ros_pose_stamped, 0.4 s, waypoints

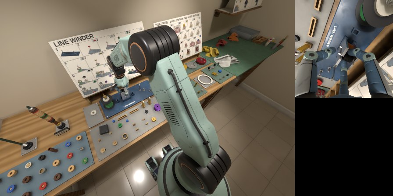R 538 54 94, 0 0 -100, 100 -1 0, 32, tips 0 -32 147, 17 10 147, -17 10 147. Base. Camera 37 171 669, 50 -32 -80, -53 -85 0
pose: {position: {x: 0.5381, y: 0.0545, z: 0.0944}, orientation: {x: -0.711, y: -0.703, z: -0.001, w: 0.001}}
gripper: {position: 0.0322}
thumb: {thumb_x: 0.0000, thumb_y: -0.0323, thumb_z: 0.1466}
index: {index_x: 0.0174, index_y: 0.0098, index_z: 0.1473}
middle: {middle_x: -0.0173, middle_y: 0.0101, middle_z: 0.1472}
base: {forward: 0.0000, left: 0.0000, turn_left: 0.000}

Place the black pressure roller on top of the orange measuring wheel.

pose: {position: {x: 0.5383, y: 0.0544, z: 0.0858}, orientation: {x: -0.711, y: -0.703, z: -0.001, w: 0.001}}
gripper: {position: 0.0163}
thumb: {thumb_x: 0.0000, thumb_y: -0.0324, thumb_z: 0.1466}
index: {index_x: 0.0068, index_y: 0.0091, index_z: 0.1434}
middle: {middle_x: -0.0067, middle_y: 0.0092, middle_z: 0.1433}
base: {forward: -0.0001, left: 0.0004, turn_left: 0.000}
